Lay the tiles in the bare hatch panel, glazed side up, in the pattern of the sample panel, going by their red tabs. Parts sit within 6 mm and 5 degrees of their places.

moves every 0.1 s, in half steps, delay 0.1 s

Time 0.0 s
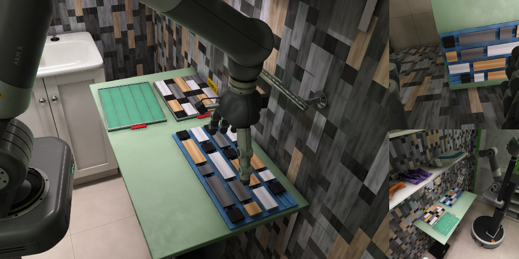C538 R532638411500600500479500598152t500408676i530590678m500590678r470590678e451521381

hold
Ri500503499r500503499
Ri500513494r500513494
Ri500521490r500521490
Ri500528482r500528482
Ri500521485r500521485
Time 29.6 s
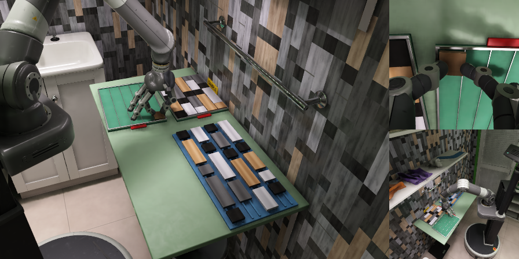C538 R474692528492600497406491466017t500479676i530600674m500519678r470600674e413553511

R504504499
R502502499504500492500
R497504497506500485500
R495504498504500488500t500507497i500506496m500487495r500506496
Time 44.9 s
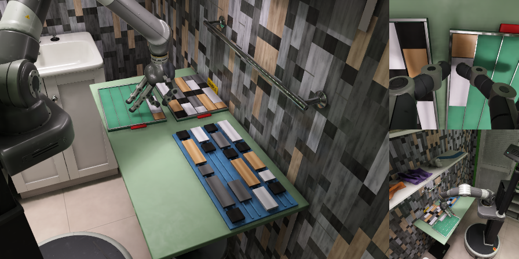C538 R478687533500600499406500465005t500484675i530619662m500512678r470619662e401557516

R560500422t500504500m500495500
R560500422t500504500m500496500
R560500422500498500500t500504500
R560500422t500504501
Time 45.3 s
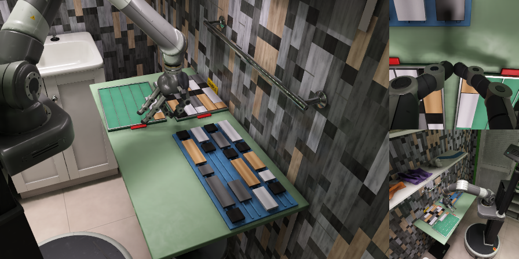C538 R491687515500600499407500464000t500487676i530619662m500508678r470619662e414555513

R559500420t500502499i500505496m500495498r500505496
R557500421499498498500t500503499i500502498m500493498r500502498
R558498423i500499500m500493497r500499500
R560498422500498500500i500498502r500498502
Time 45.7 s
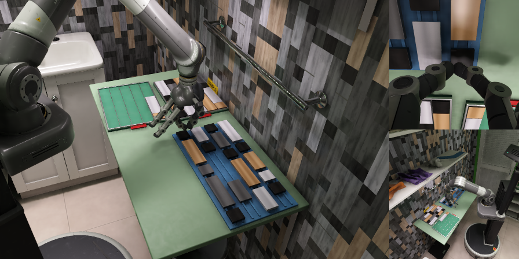C538 R504687498500600499407500462000t500488676i530620662m500508679r470620662e427555507

R560500422i500499500r500499500
R560502422502498499500i500502499r500502499
R558500423
R558502423m500495498
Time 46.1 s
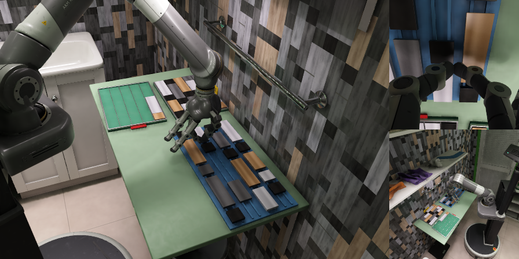C538 R518687480500600500408500461000t500488676i530615665m500507678r470615665e441556500

R558504423499498498500i500501499r500501499
R552506431t500502499i500499500r500499500
R542508443i500498501r500498501
R531508460500500500500i500497502m500496498r500497502
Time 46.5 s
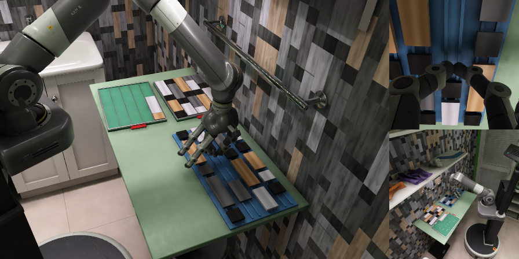C538 R530688464500600500408500460000t500488676i530615664m500508678r470616664e454560493

R519508475i500495503r500495503
R509504489
R501500497
hold
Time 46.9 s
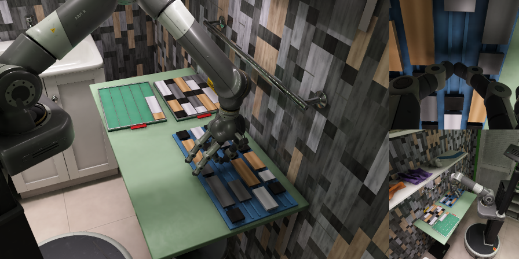C538 R533690459500600500408500460000t500488676i530610668m500508678r470610667e459562489

hold
R500514500500498500500t500502498
R501526502
R501526502t500501499m500496498
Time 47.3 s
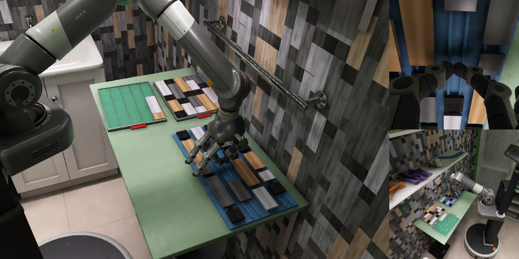C538 R533692460500600500409500459000t500488676i530610668m500508678r470610668e459563489

R500516500
R495506498
R488502496t500502499
R481500494
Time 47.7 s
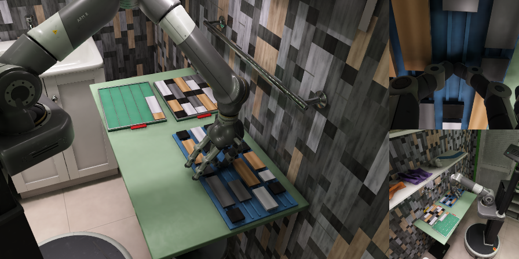C538 R533695459500600500409500459000t500487675i530610668m500507678r470610668e461565489

R473500490t500504498i500501499m500493497r500501500
R468500488t500511496i500499501m500487494r500499501
R468502486t500514494i500494504m500483492r500493504
R468500486i500493504r500492505
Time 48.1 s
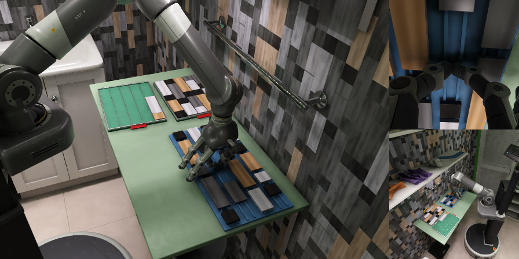C538 R528694458501600500409501459000t500485676i530610668m500504677r470610668e459562489

R468500486i500492505r500492505
R468500486t500514495i500492505r500492504e492482490
R468500486i500493504m500485493r500493503
R469500483t500511496i500491504m500489495r500492504
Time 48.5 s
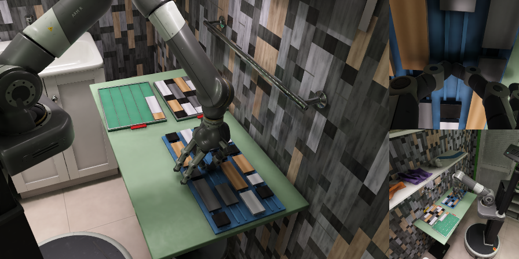C538 R521694455501600500409501459000t500486676i530601674m500504677r470600674e457558488

R469500485t500505498i500492503m500498499r500491504
R482494491t500504498i500500499m500499499r500501500
R497488497i500508496r500508496
R502488499t500504498i500512494m500498499r500513494
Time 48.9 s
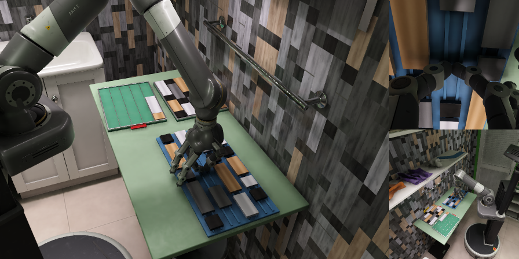C538 R517694453500600500409500459000t500486676i530594676m500506677r470594677e455555486

Ri500511494m500498499r500511494
Ri500508496m500498499r500508495
Ri500506497r500505497
Rt500502499m500498499r500504498
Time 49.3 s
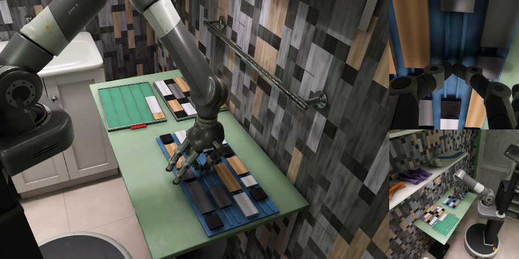C538 R517692453500600500409500459000t500486676i530607669m500506677r470607670e455555487

R500492500t500498499i500505497m500503500r500506496
R502484499t500491500i500511492m500512501r500511492
R513480494t500487500i500514489m500518501r500513490
R528480484r500512491
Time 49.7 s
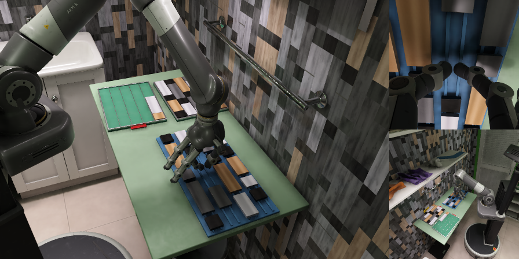C538 R518690453500600500409500459006t500483675i530616664m500512678r470616664e454554486

R547484471i500507494m500509500
R564490463t500497500
R578494456
R586498449r500502498
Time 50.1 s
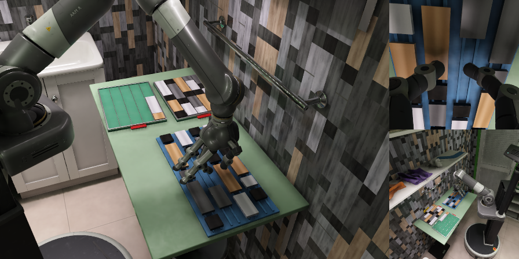C538 R529687446500600500409500459027t500474676i530625657m500524678r470623658e459557483

R589500446m500499500
R588502448t500501500
R579500454
R567500460
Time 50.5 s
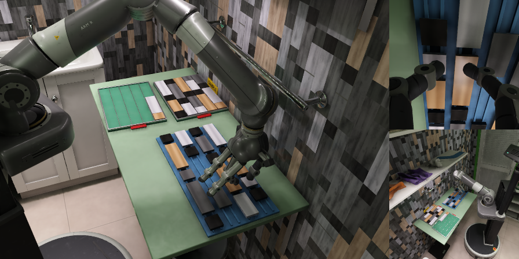C538 R549687434499600500409499459026t500474676i530625657m500524678r470623659e472567474

R548500473
R528500484
R513498494499498498500
hold
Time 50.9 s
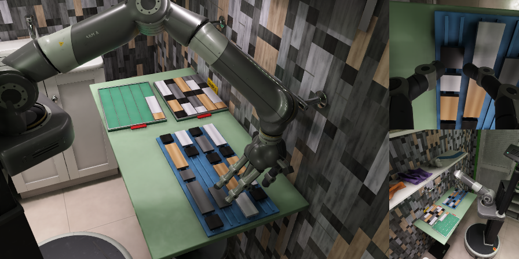C538 R558687429499600500409499459025t500474676i530625657m500523678r470623659e478574467

R500500500
hold
R500502500
R499514498501504497500
R499526498501506497500
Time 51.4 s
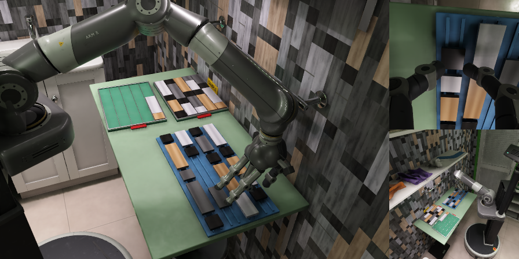C538 R558687429500600500409500459025t500475676i530625657m500523678r470623659e478574467

R497524499500504500500
R500516500t500503500m500496500r500502498
R500510500t500504500m500495500
Rt500504500m500495500
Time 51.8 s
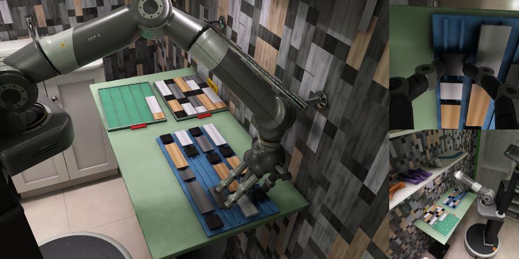C538 R558692429500600500408500461023t500476676i530625657m500522678r470623659e479577467

Rt500504500m500495500
Rt500504500m500495500
Rt500499500m500494500
Rm500493499
Rt500501500m500498499
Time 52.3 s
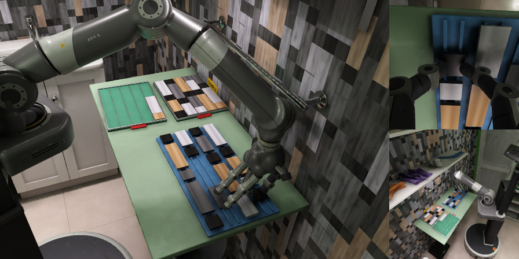C538 R558692428501600500408500461017t500478676i530625657m500518679r470622659e479577467

Rt500506498i500498502m500492497r500501499
Rt500511496i500493506m500486494r500497502
Rt500514495m500482492r500493505
R498498501i500492506r500492506
